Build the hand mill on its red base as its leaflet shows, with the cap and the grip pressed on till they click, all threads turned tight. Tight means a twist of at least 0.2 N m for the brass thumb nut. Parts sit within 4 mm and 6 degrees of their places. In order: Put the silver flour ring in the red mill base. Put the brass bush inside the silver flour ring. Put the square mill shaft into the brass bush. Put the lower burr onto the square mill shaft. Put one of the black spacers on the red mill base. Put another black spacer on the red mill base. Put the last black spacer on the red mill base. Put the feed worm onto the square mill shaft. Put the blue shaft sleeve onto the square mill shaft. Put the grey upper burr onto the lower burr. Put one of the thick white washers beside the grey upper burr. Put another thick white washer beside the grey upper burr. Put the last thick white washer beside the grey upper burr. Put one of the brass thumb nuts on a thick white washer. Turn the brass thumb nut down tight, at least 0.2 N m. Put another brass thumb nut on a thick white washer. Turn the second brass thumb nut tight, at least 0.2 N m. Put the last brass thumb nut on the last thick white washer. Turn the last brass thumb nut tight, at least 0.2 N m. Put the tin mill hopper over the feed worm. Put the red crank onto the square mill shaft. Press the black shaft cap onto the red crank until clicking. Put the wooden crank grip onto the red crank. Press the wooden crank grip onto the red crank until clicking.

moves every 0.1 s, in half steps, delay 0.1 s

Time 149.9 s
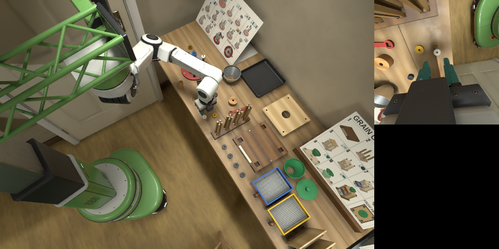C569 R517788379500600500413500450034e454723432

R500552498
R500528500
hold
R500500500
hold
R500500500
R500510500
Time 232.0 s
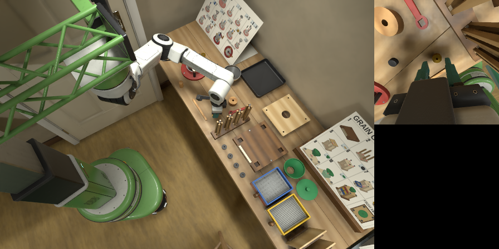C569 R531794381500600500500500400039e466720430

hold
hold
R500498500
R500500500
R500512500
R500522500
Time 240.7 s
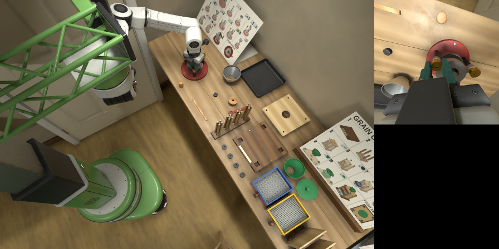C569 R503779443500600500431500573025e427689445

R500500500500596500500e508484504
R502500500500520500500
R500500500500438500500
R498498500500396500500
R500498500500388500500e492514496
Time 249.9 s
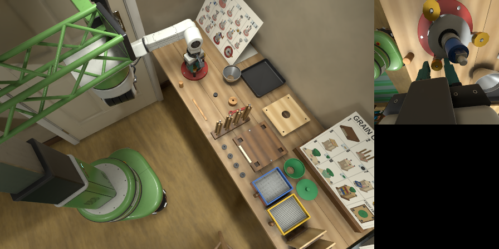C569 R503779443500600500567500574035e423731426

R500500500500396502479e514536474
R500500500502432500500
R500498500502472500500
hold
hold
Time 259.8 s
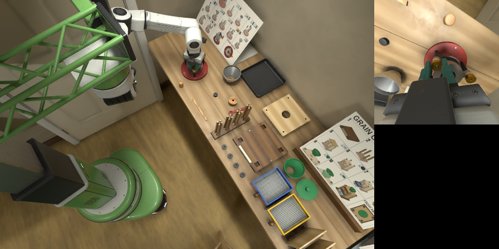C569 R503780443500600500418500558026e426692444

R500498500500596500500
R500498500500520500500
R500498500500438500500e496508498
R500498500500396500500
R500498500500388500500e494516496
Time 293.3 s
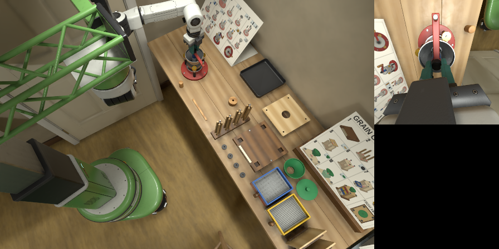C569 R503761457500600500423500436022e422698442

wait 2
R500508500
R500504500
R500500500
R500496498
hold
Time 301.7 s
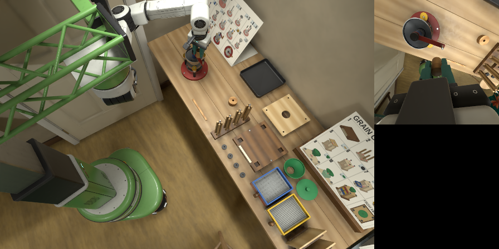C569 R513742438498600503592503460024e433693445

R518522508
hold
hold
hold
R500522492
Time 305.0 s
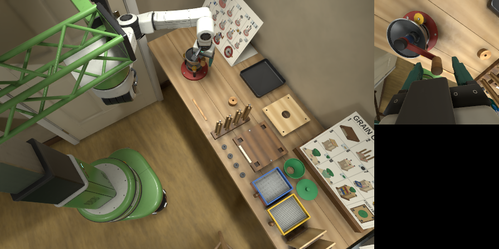C569 R515758438498600504594503465079e434702443

hold
hold
hold
hold
R500500498500494494500
R502502498500482484500
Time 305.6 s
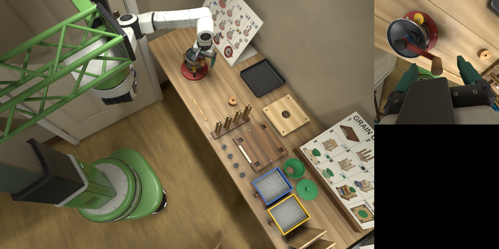C569 R515758438499600504594502467093e433702442

R504504500502470472500
R506506500502458462500
R506506500502452456500e426560462
R504506502502450454500
R504506502502450454500
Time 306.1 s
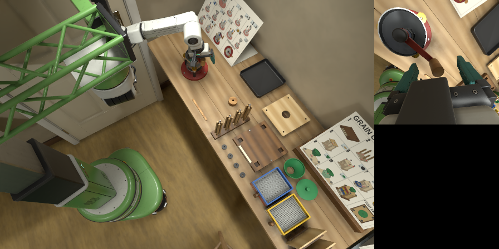C569 R516760438530595511595469503093e416716434

R504506502502448454500
R502506502502452454500e444580420
R502502504506456452500
R506500506512468448500
R510496506522486444500e441562386
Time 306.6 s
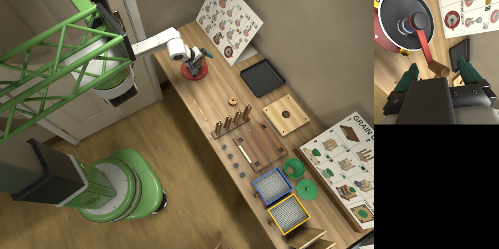C569 R518761439563569536560427534093e402738410

R510492506532498442500e439542392
R510490506534500440500e447530402
R508492502530500448500
R504494500522502460500
R502496500514502474460
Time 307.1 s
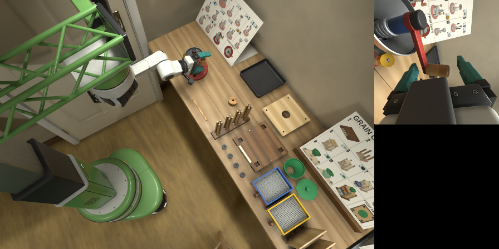C569 R519759440584526548523404513093e390746387

R500498502506500490460
R500498500502500498460
R500498500500500500460
R500500500500500500460
R500500500500500500460
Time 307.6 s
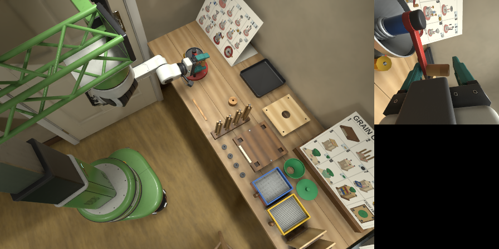C569 R519759440585521548518402510064e390747386

R500500500500500500460
R500500500500500500460
R500498500500500500460
R500498500500500500460
R500498500500500500460
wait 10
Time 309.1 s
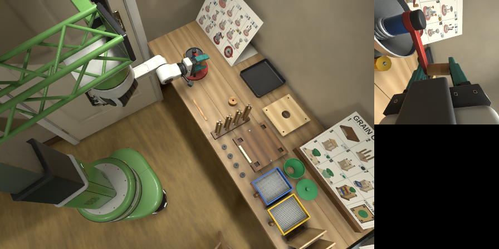C569 R519759440585521548518402511056e390747386

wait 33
R500500500500500500538
hold
hold
hold
hold
hold
hold
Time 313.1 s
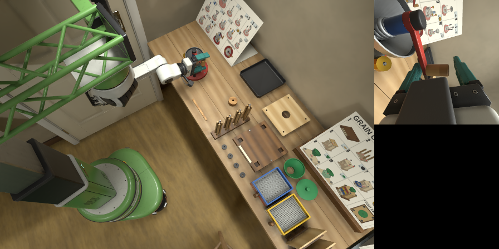C569 R519759440585521548518402510087e390747386

hold
R500500498500500502500
R498500498494500512500
R496500498484500526500
R492502496476500542500
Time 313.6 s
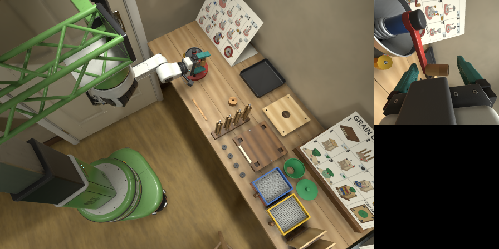C569 R519759440581535546530406518094e391746389

R490502494470500554500e536478578
R488500492468500558500e553470600
R486496492468500560500e567458612
R488470494468500560500e585434628
R492436496468500558500e599406637
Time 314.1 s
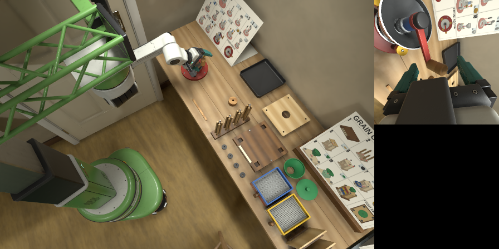C569 R516757439553579530569439539094e405735416

R496414498468500556500e611388629
R500406500470500554500e613380609
R502418500476500544500e592386578
R502438500482498532500e560402552
R500466502490498518500e530438528
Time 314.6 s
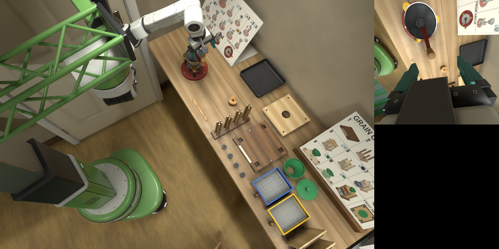C569 R516736438515599508586483549094e430707440

R500488502e508476510
Re500498500
hold
hold
hold
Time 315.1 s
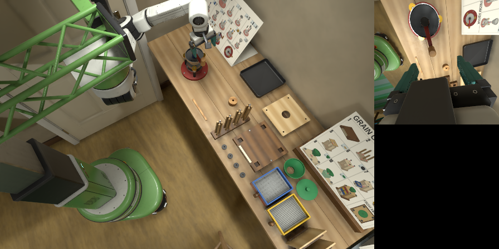C569 R516734438512599507586486549094e431704442

hold
hold
hold
hold
hold
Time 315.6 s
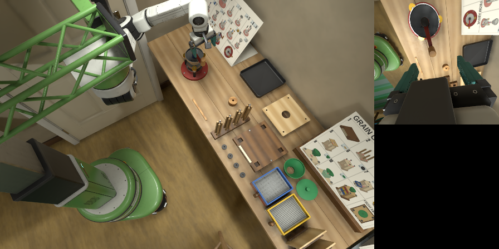C569 R516734438512599507586486549094e431704442

hold
hold
hold
hold
hold
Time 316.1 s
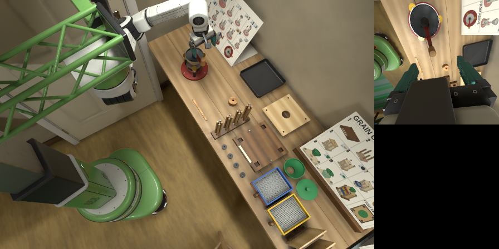C569 R516734438512599507586486549094e431704442

done
